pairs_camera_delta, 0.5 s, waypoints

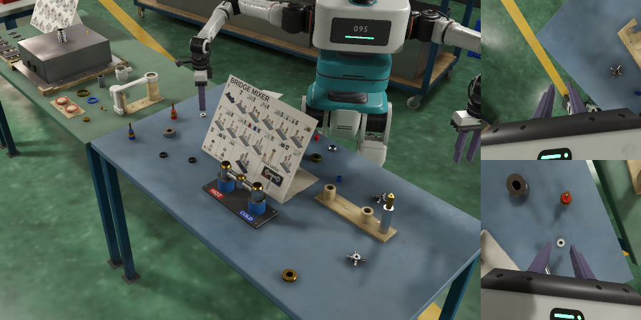R -154 -229 2124, 0 79 61, -6 -61 79, 48. L 706 -8 1651, 0 80 61, -99 9 -11, 32. Base. Camera 1168, 0 -79 -61

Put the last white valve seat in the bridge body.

R: position x=+1 y=+29 z=+23 rotation rx=+0.0 ry=-0.2 rz=+0.0 | L: position x=+0 y=+0 z=+0 | base forward=+0 left=+0 turn_left=+0.0
